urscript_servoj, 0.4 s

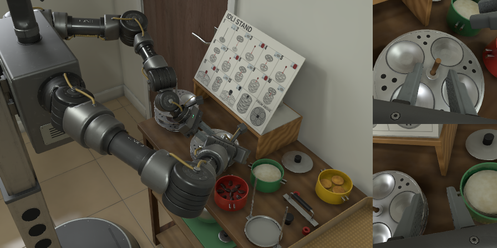R joints 74 72 -100 114 -16 -22 -92, 564 -364 976, 70 31 -64, 41 -91 0, 34. L joints 85 -15 -114 82 -31 -39 -51, 525 -239 956, 53 -54 -65, -71 -70 0, 34. Torso joints 806. Base. Camera -102 -1129 1962, 38 65 -65, 86 -51 0
servoj([1.2957, 1.2548, -1.7505, 1.9976, -0.2840, -0.3762, -1.6000]) # right
rq_move(176) # right
servoj([1.4801, -0.2642, -1.9896, 1.4365, -0.5340, -0.6785, -0.8911]) # left
rq_move(177) # left
set_torso([0.806])
set_base([0.000, 0.000, 0.0000])

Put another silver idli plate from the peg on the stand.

servoj([1.2967, 1.2549, -1.7501, 1.9977, -0.2853, -0.3753, -1.5991]) # right
servoj([1.4114, -0.2723, -1.9751, 1.3498, -0.4824, -0.6701, -1.0016]) # left
set_base([0.000, 0.000, -0.0002])
